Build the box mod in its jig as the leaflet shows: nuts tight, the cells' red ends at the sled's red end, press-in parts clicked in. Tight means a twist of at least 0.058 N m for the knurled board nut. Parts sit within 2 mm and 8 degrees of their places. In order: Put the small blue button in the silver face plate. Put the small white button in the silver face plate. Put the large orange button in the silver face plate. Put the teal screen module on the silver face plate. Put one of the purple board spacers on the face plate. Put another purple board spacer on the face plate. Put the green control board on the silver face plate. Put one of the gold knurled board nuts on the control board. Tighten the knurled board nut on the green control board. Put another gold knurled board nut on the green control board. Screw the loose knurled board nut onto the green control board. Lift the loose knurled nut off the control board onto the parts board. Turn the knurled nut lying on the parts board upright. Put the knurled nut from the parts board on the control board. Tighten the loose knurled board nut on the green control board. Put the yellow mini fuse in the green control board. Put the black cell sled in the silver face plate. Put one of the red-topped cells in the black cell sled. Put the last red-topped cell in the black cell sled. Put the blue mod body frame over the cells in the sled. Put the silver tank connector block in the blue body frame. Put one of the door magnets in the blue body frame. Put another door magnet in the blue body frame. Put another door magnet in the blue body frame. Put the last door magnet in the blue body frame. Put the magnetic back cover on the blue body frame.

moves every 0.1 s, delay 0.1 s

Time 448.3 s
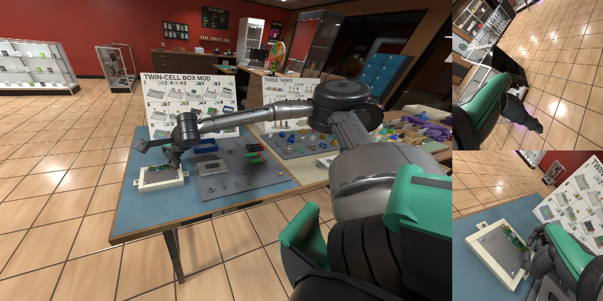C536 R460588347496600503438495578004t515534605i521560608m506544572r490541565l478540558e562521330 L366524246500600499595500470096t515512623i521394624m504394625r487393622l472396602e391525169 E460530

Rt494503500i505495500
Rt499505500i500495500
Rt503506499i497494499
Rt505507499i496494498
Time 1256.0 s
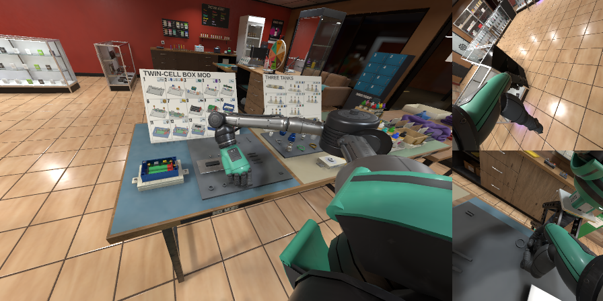C537 R523595336520598505540497409001t518535605i519559606m506543572r490540564l479539558e575536324 L366523245500600499595500469096t515512623i521394624m504394625r487393622l472396602e390525169 E460530

Rt500497502i499503502m500500502r500500502l500500502
Rt500496501
Rt500496502
Rm500500502r500500502
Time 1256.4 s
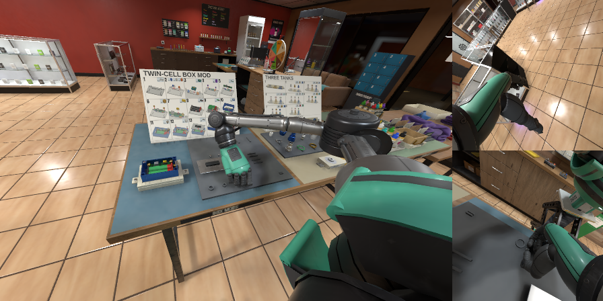C537 R523595336520598505540497409003t518534606i518560608m506543573r490540565l479539559e575536324 L366523245500600499595500469096t515512623i521394624m504394625r487393622l472396602e390525169 E460530

Rt500500501l500500501
hold
hold
R501501500
R501502500
R500502500
R500500500
hold
Rt499499500
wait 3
Rt500504500i501495500
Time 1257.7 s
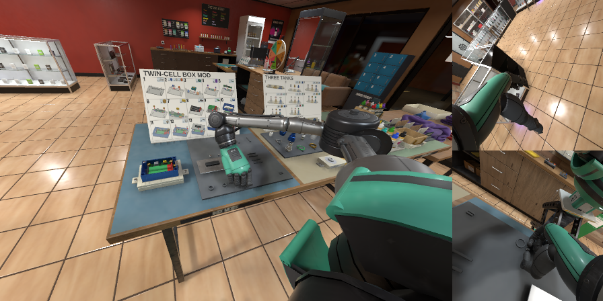C537 R523595336520598505540497409004t517533606i518561608m506543575r491540566l479539560e575536324 L366523245500600499595500469096t515512623i521394624m504394625r487393622l472396602e390525169 E460530

hold
Rt500504500i501494499
Ri500495499
Rt500497500i500499500
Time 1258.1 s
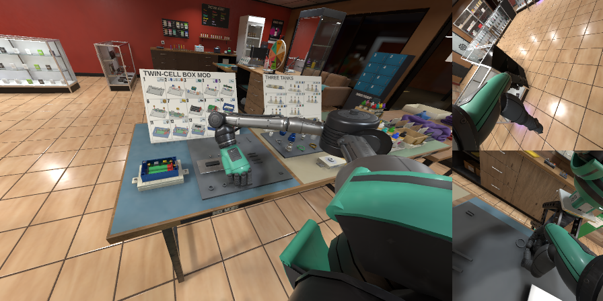C537 R523595336520598505540497409000t517537606i519556608m506543575r491540566l479539560e575536324 L366523245500600499595500469096t515512623i521394624m504394625r487393622l472396602e390525169 E460530

Rt500500499i500498499m500500499r500500499l500500499
Rt501502498i501497498m500500497r500500497l501500497
R501501500t501502498
Rt501503499i501496499m500500497r500500497l501500497
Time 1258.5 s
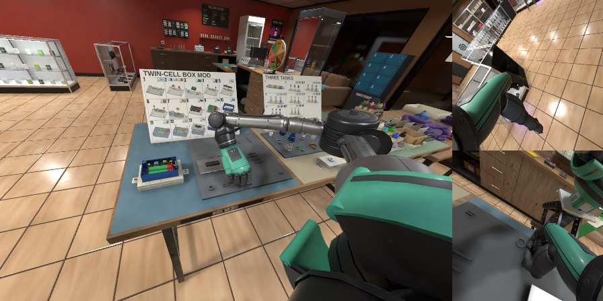C537 R523596336520598505540497409000t518536606i519554607m506543573r491540564l479539558e575536324 L366523245500600499595500469096t515512623i521394624m504394625r487393622l472396602e390525169 E460530

R500501499t500503499m500500497r500500497l500500497
R500502500i500497499m500500497
Rm500500497r500500497l500501498
Rm500500497l500501498
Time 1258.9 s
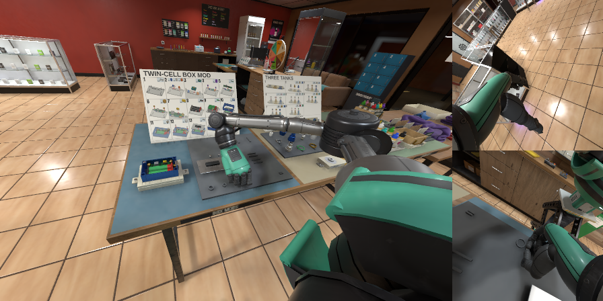C537 R523596336520598505540497409000t518536605i519553607m507543569r491540561l479539554e575536324 L366523245500600499595500469096t515512623i521394624m504394625r487393622l472396602e390525169 E460530

R500501500m500500497r499501498
hold
Rm500501498r499501499l500501499
hold
Rr500501499
hold
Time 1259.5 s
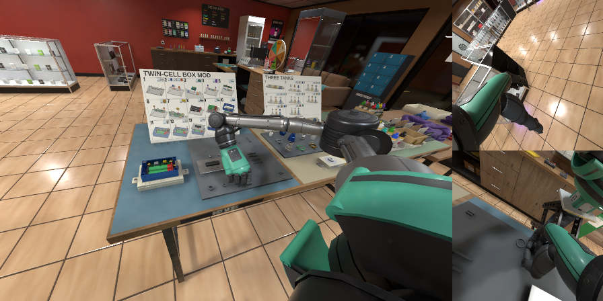C537 R523596336520598505540497409000t518536605i519553607m507544565r490541558l478541552e575536324 L366523245500600499595500469096t515512623i521394624m504394625r487393622l472396602e390525169 E460530

hold
R500497500
R500493500i501496498r500501499
R500491500
R501490500
R501490500e500492500
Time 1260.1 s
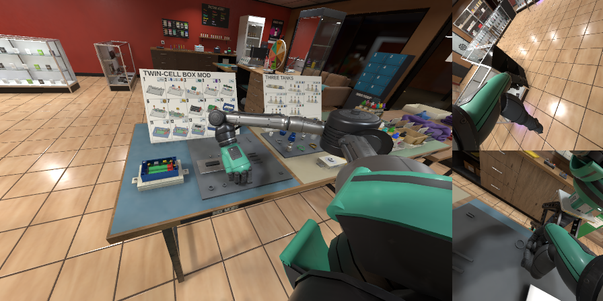C537 R523594336520598505540497409000t518536606i519553608m507544565r490542557l478541552e575536324 L366523245500600499595500469096t515512623i521394624m504394625r487393622l472396602e390525169 E460530

R500491500e499490500
R499494499t500502500i500498499e499493500
Rm500500502r500500502l500500501
Rr500499502l500500502
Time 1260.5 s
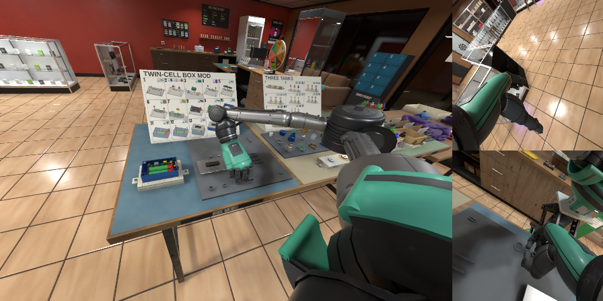C537 R523590336520598505540497409000t518536606i519553608m507544565r490542557l478541552e575533324 L366523245500600499595500469096t515512623i521394624m504394625r487393622l472396602e390525169 E460530

Rm500500502r500499502
hold
hold
hold
R503498501500504501500
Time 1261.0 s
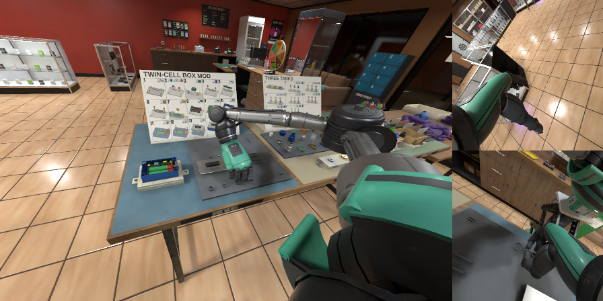C537 R523591336520598505540497409000t518536606i519554608m507544567r490541560l478541554e575533324 L366524245500600499595500469096t515512623i521394624m504394625r487393622l472396602e390526169 E460530

R505497501499508503500
R507496501498512506500
R509497501498515507500
R510498501498516508500
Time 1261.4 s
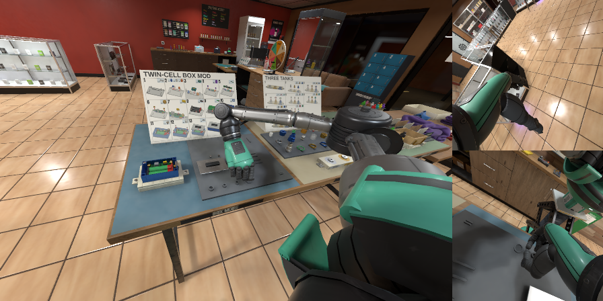C537 R525590336516599502531497405000t518536606i519554608m507544567r490541560l478541554e579534323 L366524245500600499595500469096t515512623i521394624m504394625r487393622l472396602e390526169 E460530

R510498501498516508500
R509498501499516508500
R509498501499516508500
R510499501500517508500
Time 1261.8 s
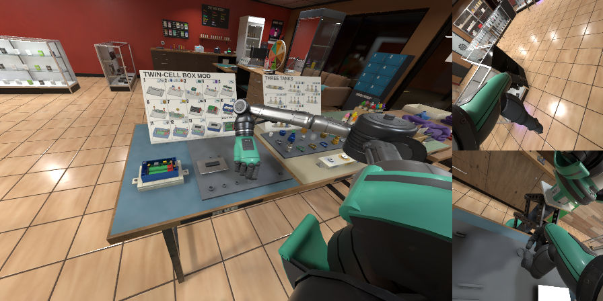C537 R528589337503600497506497400000t518536606i519554608m507544567r490541560l478541554e590535315 L366524245500600499595500469096t515512623i521394624m504394625r487393622l472396602e390526169 E460530

R510499501500517509500
R510499500501516509500
R509499500501516508500
R509499500502516508500e520507477
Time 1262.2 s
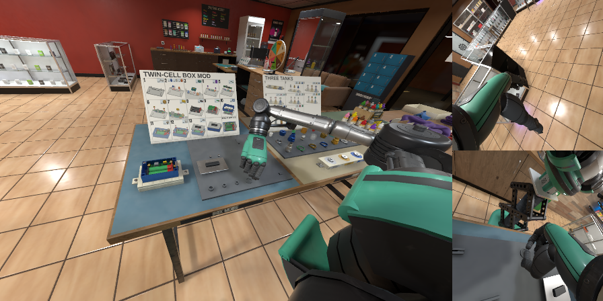C537 R532588337490599498483497402000t518536606i519554608m507544567r490541560l478541554e599537307 L366524245500600499595500469096t515512623i521394624m504394625r487393622l472396602e390526169 E460530

R509499500502516508500e519508475
R509500499503516508500e519508473
R509499499503516508500e518507472
R510500499503517507500e518508471
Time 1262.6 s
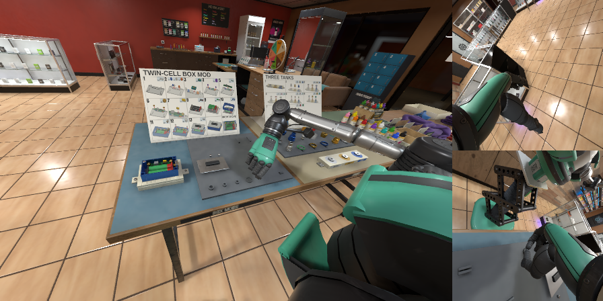C537 R535587337480598504463497407000t518536606i519554608m507544567r490541560l478541554e605539299 L366523245500600499595500469096t515512623i521394624m504394625r487393622l472396602e390525169 E460530

R509501499504516507500e516508470
R507501499504514506500e514508473
R506501500504512505500
R505501500503509504500
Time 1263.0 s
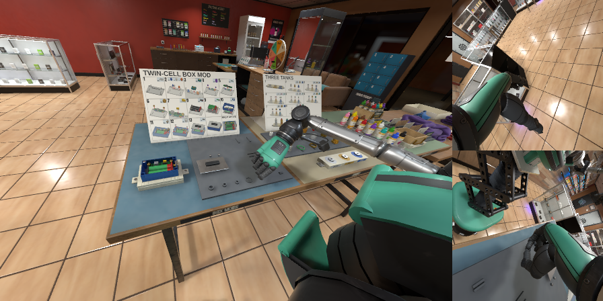C537 R538588337473595515443497418000t518536606i519554608m507544567r490541560l478541554e612542287 L366523245500600499595500469096t515512623i521394624m504394625r487393622l472396602e390525169 E460530

R504502499502506504500
R502502499505503507500
R501502499509502511500
R502502499511501513500
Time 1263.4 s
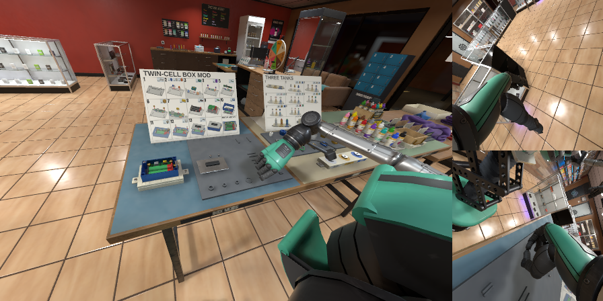C537 R539589338466591524436496424000t518536606i519554608m507544567r490541560l478541554e615545277 L366523245500600499595500469096t515512623i521394624m504394625r487393622l472396602e390525169 E460530

R502503499512500513500
R501503499512500513500
R501503499511501514500
R501503499511501514500e498520476
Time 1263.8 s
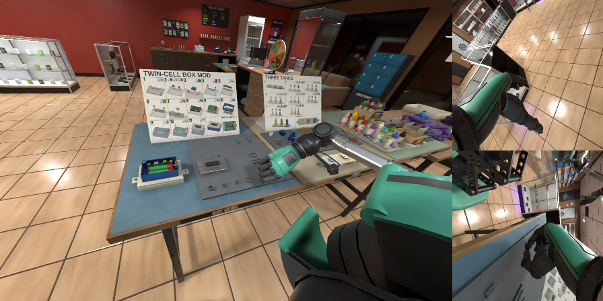C537 R539589338452580537436497424000t518536606i519554608m507544567r490541560l478541554e616549269 L366523245500600499595500469096t515512623i521394624m504394625r487393622l472396602e390525169 E460530

R501503499511500514500
R501503499511500513500
R502504499511501513500
R501504500511501513500
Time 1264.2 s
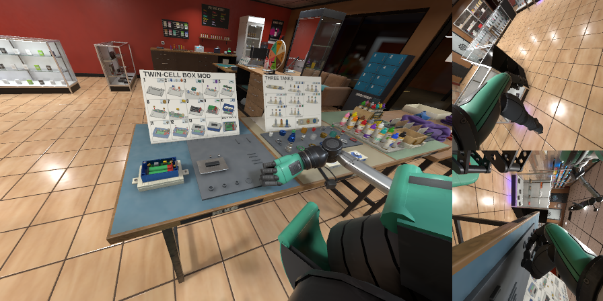C537 R539590338439562549436496423000t518536606i519554608m507544567r490541560l478541554e615557260 L366523245500600499595500469096t515512623i521394624m504394625r487393622l472396602e390525169 E460530

R500504500512501514500
R500504500512500514500
R501504500511501512500e492516487
R501502500506501507500e497505494
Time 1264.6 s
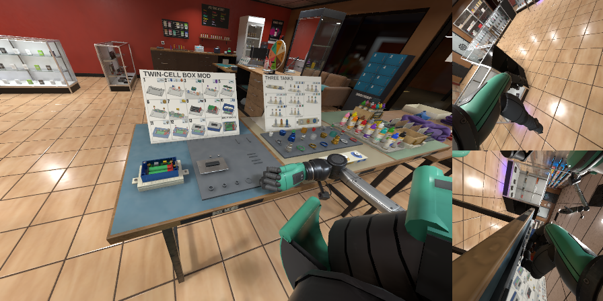C537 R539591338429540558435496424000t518536606i519554608m507544567r490541560l478541554e611567252 L366523245500600499595500469096t515512623i521394624m504394625r487393622l472396602e390525169 E460530

R501501500502500503500
R500499500
hold
hold
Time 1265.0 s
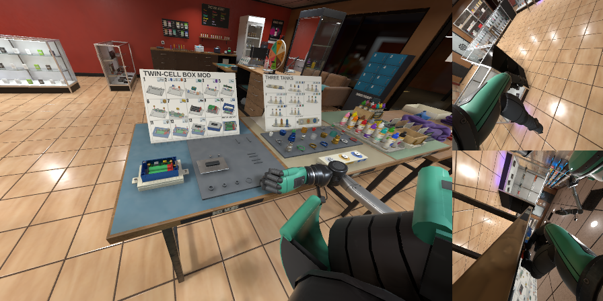C537 R540591338427531561435496424000t518536606i519554608m507544567r490541560l478541554e611568250 L366523245500600499595500469096t515512623i521394624m504394625r487393622l472396602e390525169 E460530

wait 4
R500500500
R500501500
R500502500
R500502500
R500502500
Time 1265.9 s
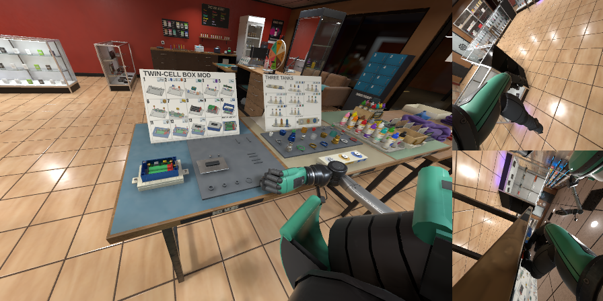C537 R539592338427532560435496424000t518536606i519554608m507544567r490541560l478541554e611568250 L366523245500600499595500469096t515512623i521394624m504394625r487393622l472396602e390525169 E460530

R500502500
hold
R500501500
R500502500
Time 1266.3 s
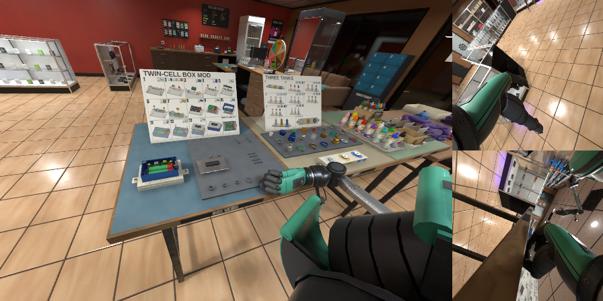C537 R539592338427532560435496424000t518536606i519554608m507544567r490541560l478541554e610568250 L366523245500600499595500469096t515512623i521394624m504394625r487393622l472396602e390525169 E460530

R500502500
hold
R500500500t500503499m500500501r500500501l501499501
Rl501499500
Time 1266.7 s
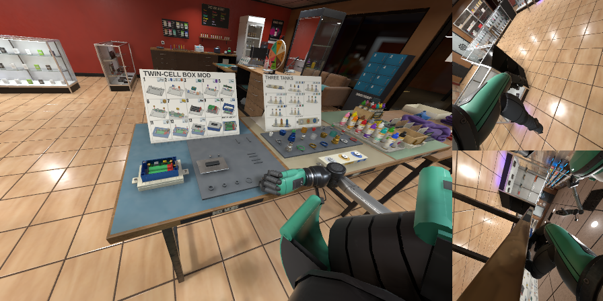C537 R539593339427531560435496424000t517536606i519554608m507544567r490541560l478541554e610568250 L366523245500600499595500469096t515512623i521394624m504394625r487393622l472396602e390525169 E460530

hold
Rr500500499
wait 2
Rt500502499i500498499
Rt500501500i500499500r500500501
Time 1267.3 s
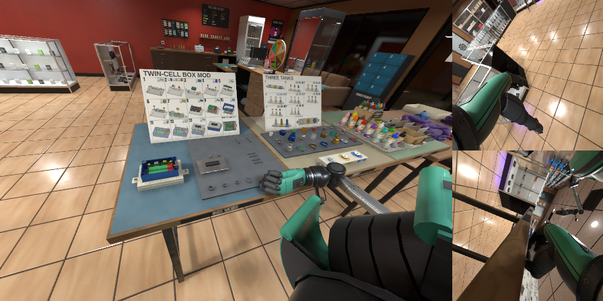C537 R539593338427532560435496424000t517536606i519554608m507544568r490541560l479540554e610568250 L366523245500600499595500469096t515512623i521394624m504394625r487393622l472396602e390525169 E460530

Rt500499500i500501500
Rt500498500i500502500
Rt500497500i500503500
Rt500497500i499503500
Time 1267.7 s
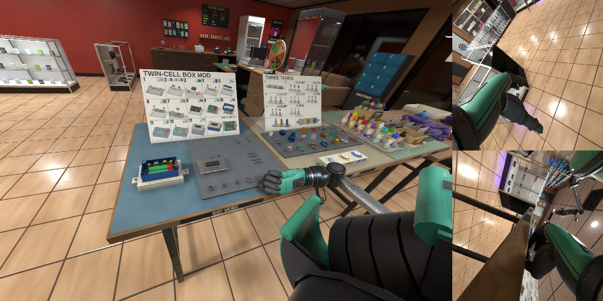C537 R539593338427532560435496424000t517534606i519555608m507544568r490541560l479540554e610568250 L366523245500600499595500469096t515512623i521394624m504394625r487393622l472396602e390525169 E460530

Rt501495500i499508500m500500502r500500502l500500502
Rt501496501i499508499r500499503l500499502
Rt500496500m500500502r500499504l500499503
Rt501497500i500501500m500499504r500500502
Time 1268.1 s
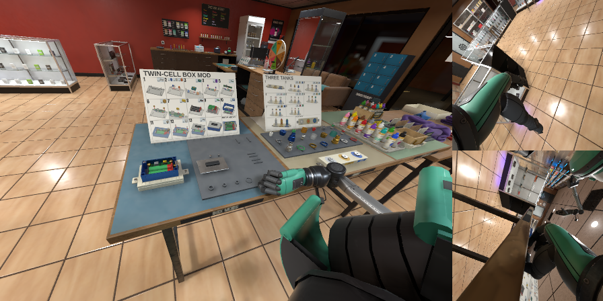C537 R539593338427532560435496424009t517530606i518564607m507544570r490540563l479539556e610568250 L366523245500600499595500469096t515512623i521394624m504394625r487393622l472396602e390525169 E460530

Rt501498500m500499504r500500502l500500502
Ri500498501r500500502l500500502
Ri500499500
Rm500501501
Rt501500501
